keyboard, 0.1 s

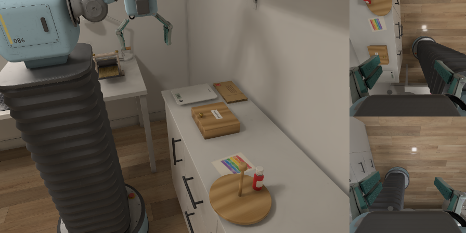R -577 395 362, 0 100 0, -97 0 -24, 120. L -101 249 760, 0 100 0, -97 0 -24, 120. Camera 701, -4 55 83, 100 6 0

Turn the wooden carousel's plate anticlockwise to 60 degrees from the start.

-
